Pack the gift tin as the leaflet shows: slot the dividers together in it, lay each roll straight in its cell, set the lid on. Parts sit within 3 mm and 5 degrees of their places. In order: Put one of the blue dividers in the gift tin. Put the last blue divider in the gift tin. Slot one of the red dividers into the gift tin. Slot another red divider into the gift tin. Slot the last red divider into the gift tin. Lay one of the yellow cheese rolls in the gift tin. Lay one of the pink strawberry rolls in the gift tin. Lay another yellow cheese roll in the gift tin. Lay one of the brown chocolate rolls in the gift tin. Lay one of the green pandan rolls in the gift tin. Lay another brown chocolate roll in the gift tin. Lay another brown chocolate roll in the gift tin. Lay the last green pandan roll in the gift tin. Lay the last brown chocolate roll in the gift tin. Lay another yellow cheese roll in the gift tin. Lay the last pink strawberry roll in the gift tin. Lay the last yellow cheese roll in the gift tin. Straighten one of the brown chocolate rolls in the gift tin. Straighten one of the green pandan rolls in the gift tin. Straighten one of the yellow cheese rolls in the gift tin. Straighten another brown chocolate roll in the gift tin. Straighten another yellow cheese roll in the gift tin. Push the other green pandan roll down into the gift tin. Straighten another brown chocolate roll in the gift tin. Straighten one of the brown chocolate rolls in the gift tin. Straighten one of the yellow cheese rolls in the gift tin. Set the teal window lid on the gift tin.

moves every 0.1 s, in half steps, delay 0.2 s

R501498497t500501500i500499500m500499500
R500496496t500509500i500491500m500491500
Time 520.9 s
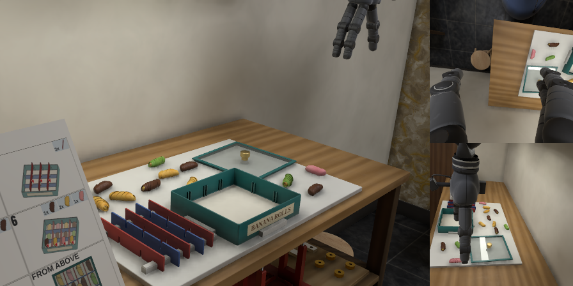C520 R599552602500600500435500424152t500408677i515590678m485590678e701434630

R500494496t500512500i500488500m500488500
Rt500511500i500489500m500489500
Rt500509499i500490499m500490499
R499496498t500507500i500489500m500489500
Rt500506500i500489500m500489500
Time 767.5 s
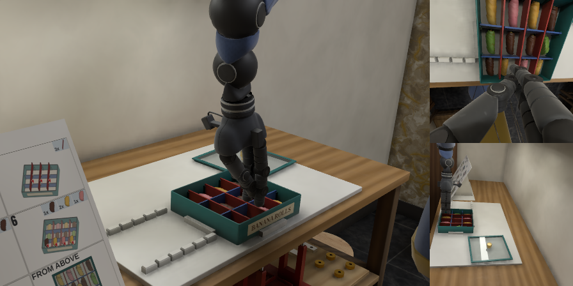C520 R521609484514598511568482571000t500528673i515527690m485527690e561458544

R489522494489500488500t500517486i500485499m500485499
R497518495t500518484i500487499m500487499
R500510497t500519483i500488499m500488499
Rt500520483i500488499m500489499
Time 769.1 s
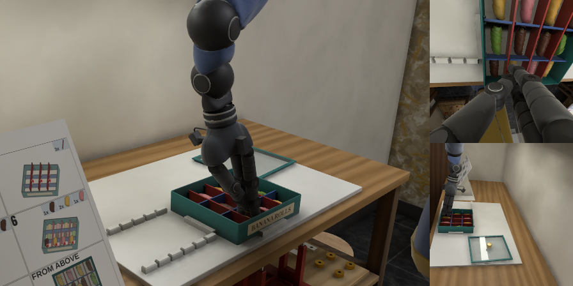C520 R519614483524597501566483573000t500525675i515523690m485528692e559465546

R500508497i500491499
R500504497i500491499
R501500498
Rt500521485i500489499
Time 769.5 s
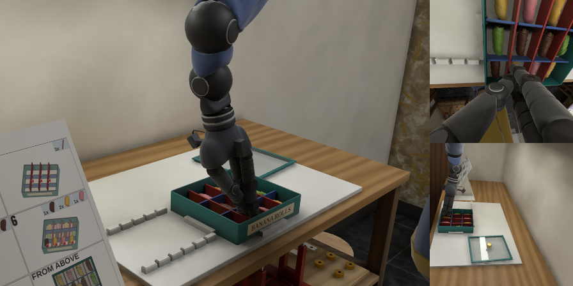C520 R518616482524597501566483573000t500525674i515526691m485529692e558466545

R504498501t500520486i500487498
R504498501t500521485i500486498
Rt500520486i500482497
R501498498t500521485i500481496
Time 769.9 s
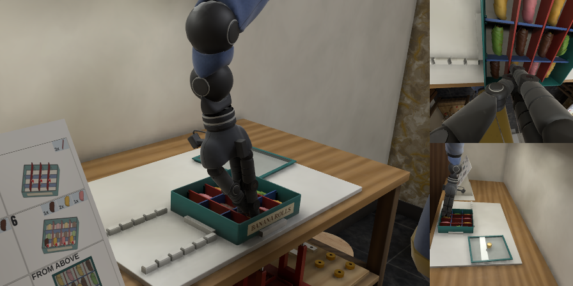C520 R519616483524597501566483573000t500525675i515526691m485529692e558466546

R501496498t500520486i500479496
R500490497t500521485i500477495
R498488496t500520486i500477495
R495492493t500522485i500485497
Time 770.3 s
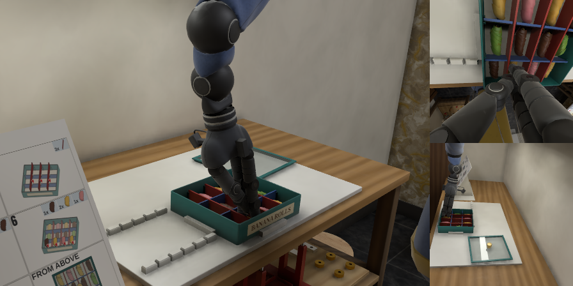C520 R519615483524597501566483573000t500525675i515524691m485528692e559466546

R495500493t500520486i500491499
R498508496t500522485i500492499
R500508497t500520486i500492499
R500504497t500521485i500493499
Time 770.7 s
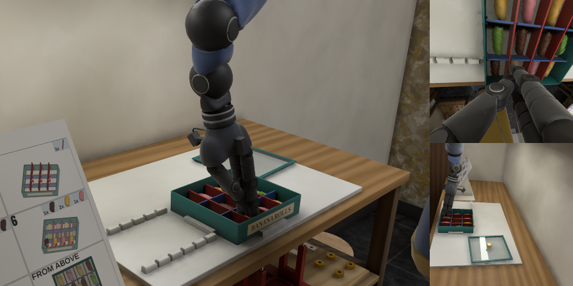C520 R518615482524597501566483573000t500525675i515526691m485529692e558466545

R501500498t500520487i500492499
Rt500521485i500489498
R503498500i500485497
R504498501t500520486i500484497
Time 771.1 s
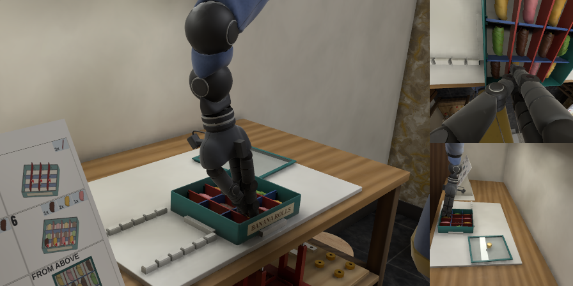C520 R518616483524597501566483573000t500525675i515526691m485529692e558467545

Ri500482497
Rt500521485i500480496
R500496497t500520486i500479496
R500490497t500522485i500477495
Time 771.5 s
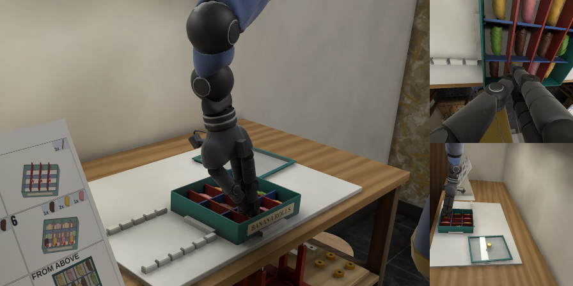C520 R519616483524597501566483573000t500525675i515525691m485528692e559467546

R503482497503500503500t500520486i500475495
R507476501508500509500t500522485i500483497
R512472502514500514500t500520486i500490498
R512466505517500517500t500522485i500492499e509460492
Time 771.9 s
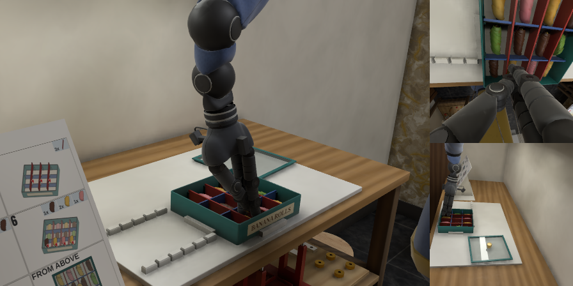C520 R519614483523597502566483573000t500524675i515524691m485528692e559465546

R510470503516500516500t500520487i500493499e505464488
Rt500521485i500491499
Rt500519487i500492499
Rt500521486
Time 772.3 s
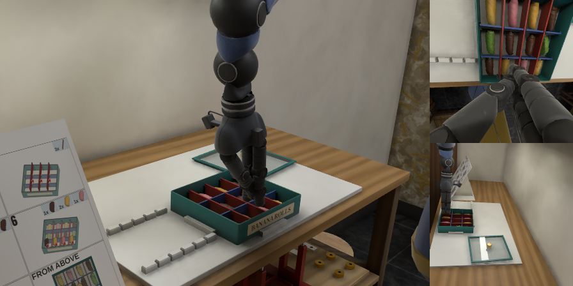C520 R521608485512599512568483571000t500525674i515526691m485529692e561457544

Rt500519487i500491499m500483497
Rm500483496
Rt500519487i500491499
Ri500491499m500485495
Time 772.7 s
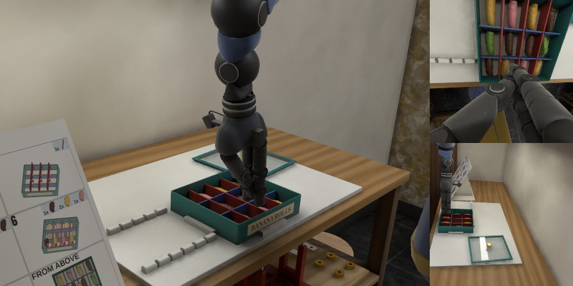C520 R521608485512598512568483571000t500525674i515527691m485529692e561457544

Rt500517488m500492497
R501498498i500491499m500491498
hold
Rt500516488i500491499m500492499
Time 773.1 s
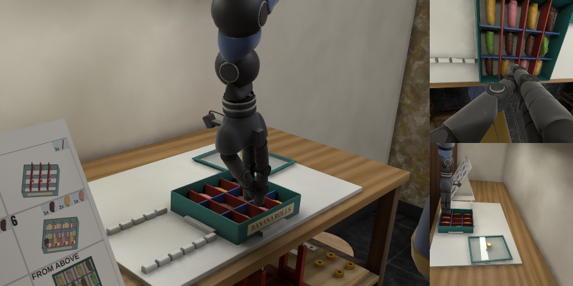C520 R521608485512598512568483571000t500527673i515529692m485526690e561457544

R499500494502500501500t500515487m500492500
R493510489508500506500i500492499
R488520483513500513500t500517485
R488526483514500514500t500518484m500494500
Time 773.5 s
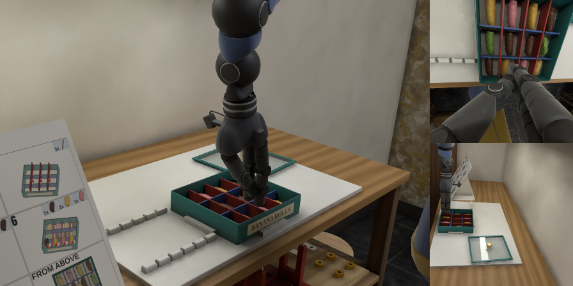C520 R521609485511598513569483571000t500526674i515529692m485527691e561457544

R493526486511500512500t500519483i500494500
R499520492508500506500t500520481m500495500
R501512496t500520481m500492499
Rt500519481i500492499m500490499
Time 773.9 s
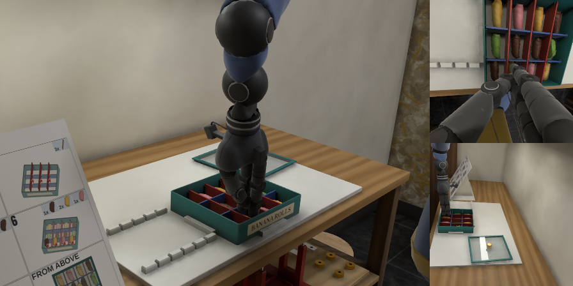C520 R519614482503598521570483569000t500525673i515528692m485528692e554460539

Rt500522480i500490499m500488499
R501498498t500523480i500490499
R504498501t500523483i500490499m500487498
R506498502t500524482i500487498m500487498
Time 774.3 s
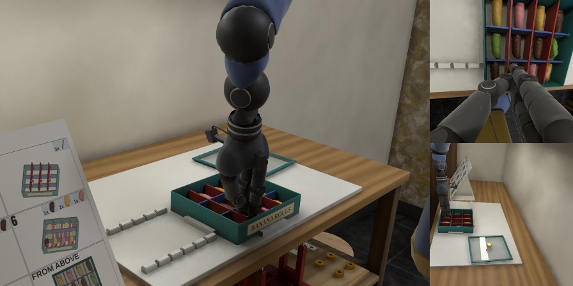C520 R519615482503597522570482569000t500523673i515526692m485526692e552462538

R505498504t500522484i500486498m500485498
Rt500521485m500487498
R501496498t500520486i500487498
R500494497
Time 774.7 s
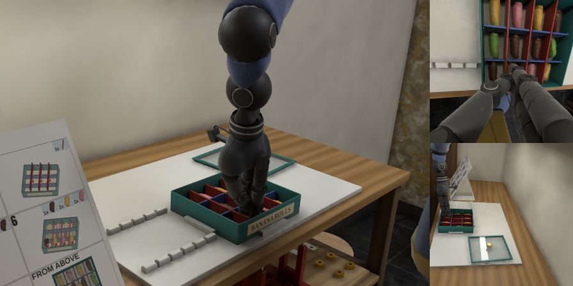C520 R520615483503597522570482569000t500524674i515526692m485526692e553462539

R498490496m500487498
R495492493t500519487i500488498m500488498
R493496489i500489499
R495502491t500518486i500490499m500489499
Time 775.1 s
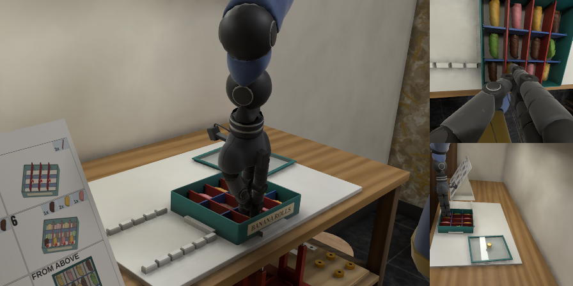C520 R520614483503597522570482569000t500525674i515527692m485527692e553461539

R498506496i500491499m500491499
R501506498t500516487i500487498m500491499
Rt500517485i500485498m500488499
R503498500t500518485i500484498m500488499
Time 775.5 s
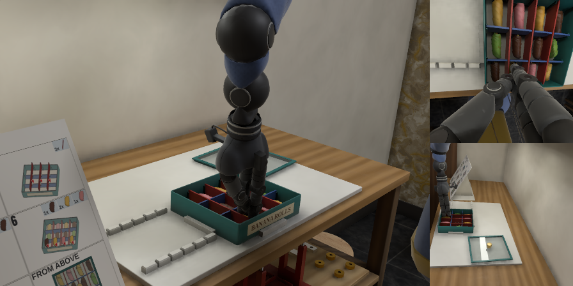C520 R519615482503597522570482569000t500525674i515529692m485527692e552462538

R504498501t500519486m500485498
R506498502t500526480m500481497e506496505
R505498504t500525482m500480496
Ri500485498m500478495
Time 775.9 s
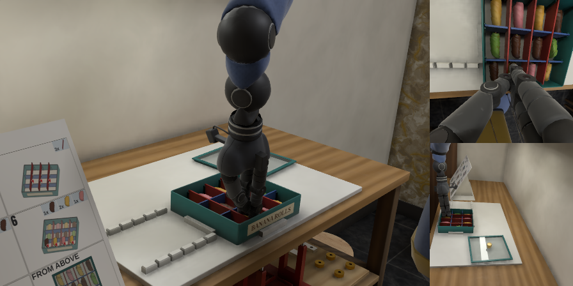C520 R520616482503597522570482569000t500523675i515526692m485526692e552462538

Rt500524483m500476495
R500494497i500484497m500477494
R498488496t500522484m500475494
R496490492t500522485m500477495
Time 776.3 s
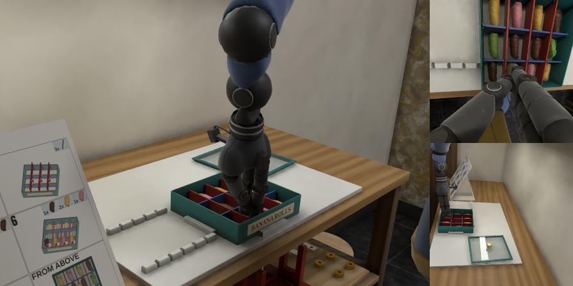C520 R520615483503597522570482569000t500525675i515527692m485525691e553461539

R493496489m500485497
R495504491t500521486m500487498
R497508495i500483497m500488499
R500506497t500519487i500483496
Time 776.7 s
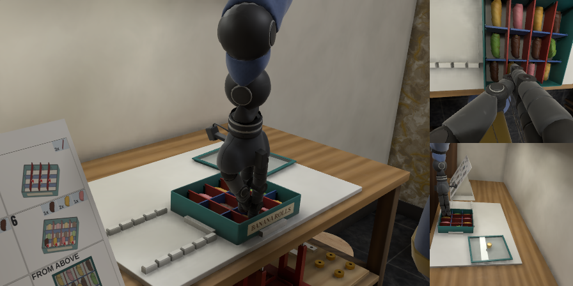C520 R519614482503597522570482569000t500525675i515529692m485524691e552460538

Rt500520486i500483497m500488499
R503498500t500519487m500489499
R504498501t500520486i500491498m500485498
R505498504t500519487i500491499m500481497
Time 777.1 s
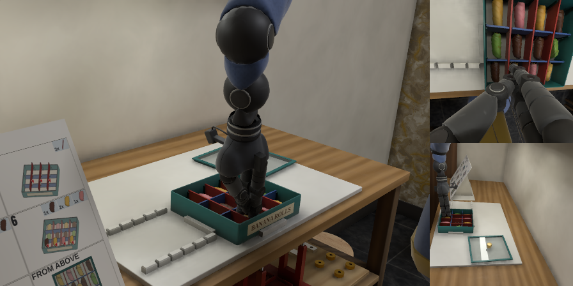C520 R519616482503597522570482569000t500526674i515526691m485529692e552462538

R505498504i500490499m500480497
R504498501t500518488m500480496
Rm500477495
R500492497i500490499m500475495
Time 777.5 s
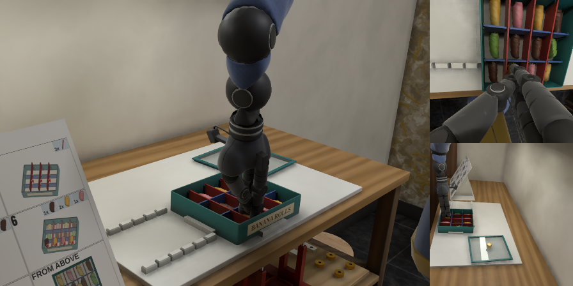C520 R520616483503597522570482569000t500527674i515528691m485528692e553461539

R498486496i500491499m500469492
R500480500495500496500i500489499m500474494
R503476505491500492500t500520486m500483497
R505470509487500487500t500519487i500489498m500486498
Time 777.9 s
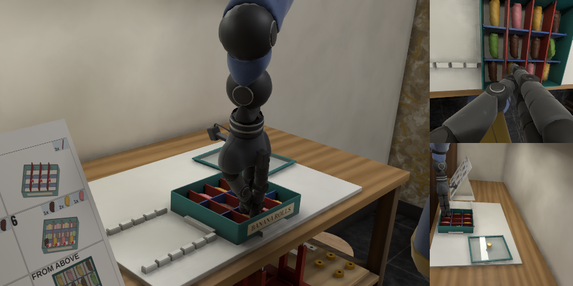C520 R520614483503598522570482569000t500526674i515528692m485525691e553461539

R506468508486500486500t500518487i500486498m500487499
R503476503490500490500t500517487
R501490498i500490499m500487498
Rt500518485i500492499m500491499
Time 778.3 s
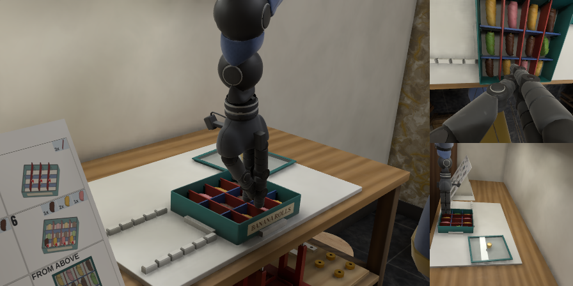C520 R521608485511599513569483571000t500527674i515528691m485528692e560458544

Rt500520483m500491499
Rt500520482m500491499
Rt500520481m500491499
R501498498i500492499m500493499
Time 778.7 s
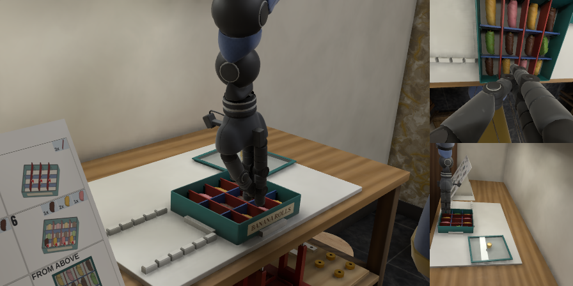C520 R521608485512598513568483571000t500526673i515528691m485528692e561457544

R500500500t500521480i500493499m500494499
Rt500520480i500495500m500495500
Rt500522478m500491499
Rt500517482i500496500m500491499
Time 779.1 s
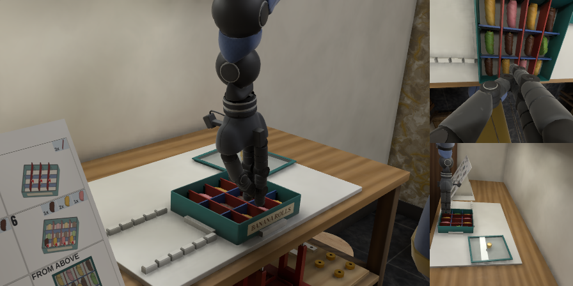C520 R521608485512598513568483571000t500525673i515527691m485527691e561457545

Rt500517483m500493499
R511496506t500519482i500493499m500497500
R526494525t500519482i500493499m500497500e530492520
R549494548t500520482e555490537
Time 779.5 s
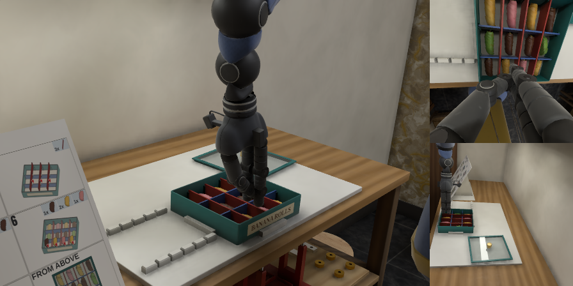C520 R521608485512598513568483571000t500522673i515526692m485524691e561458545

R567496566i500497500m500494499e578492554
R570500569e582500558
R556502554t500520482e566498542
R533500532i500495499e542502527
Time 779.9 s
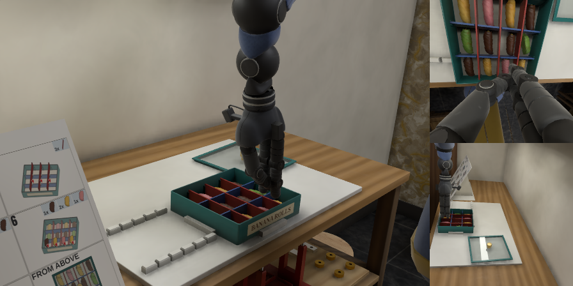C520 R532608496512599513568483571000t500522673i515525691m485526691e572455552

R514498511t500520482e518502513
hold
R500498497i500498500
Ri500498500
